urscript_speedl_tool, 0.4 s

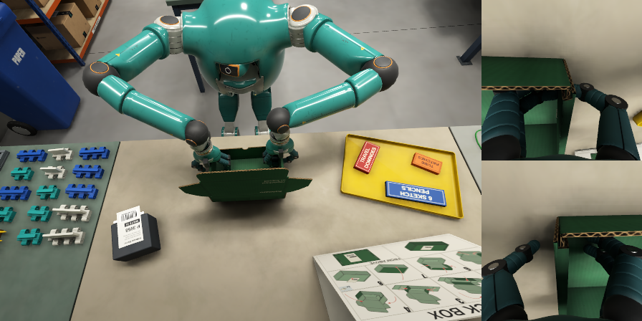R -165 771 367, 4 100 0, 100 -3 6, 67, tips 0 -42 142, 12 41 143, -12 42 143. L 80 767 378, 7 99 -7, 100 -7 2, 5, tips 0 11 127, 12 -11 129, -12 -11 129. Base. Camera 785, -8 89 45, 100 9 0

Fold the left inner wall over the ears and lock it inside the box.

speedl(in_tool([0.000, 0.000, -0.074, 0.00, 0.00, 0.00]), a=5) # right
rq_move(110) # right
set_thumb([0.000, 0.000, 0.000]) # right
set_index([0.000, 0.000, 0.000]) # right
set_middle([0.000, 0.000, 0.000]) # right
speedl(in_tool([0.000, 0.000, 0.000, 0.00, 0.00, 0.00]), a=5) # left
rq_move(255) # left
set_thumb([0.000, 0.000, 0.000]) # left
set_index([0.000, 0.004, -0.002]) # left
set_middle([0.000, 0.005, -0.002]) # left
set_base([0.000, 0.000, 0.000])
